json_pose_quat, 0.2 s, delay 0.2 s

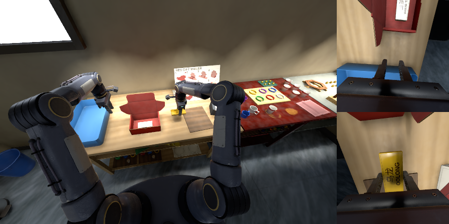R 598 -177 106, 0 0 -100, 100 0 0, 52. L 594 283 203, 0 -5 -100, -100 -1 0, 30. Base. Head -9 49. Camera 52 -12 742, 65 -10 -75, -15 -99 0
{"right": {"position": [0.598, -0.177, 0.106], "rotation": [0.002, 0.707, 0.707, 0.000], "gripper": 0.052}, "left": {"position": [0.594, 0.283, 0.203], "rotation": [0.019, 0.709, -0.705, 0.016], "gripper": 0.030}, "base": [0.000, 0.000, 0.000], "head": [-0.151, 0.850]}

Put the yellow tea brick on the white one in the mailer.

{"right": {"position": [0.570, -0.058, 0.121], "rotation": [0.000, 0.704, 0.710, 0.003], "gripper": 0.047}}
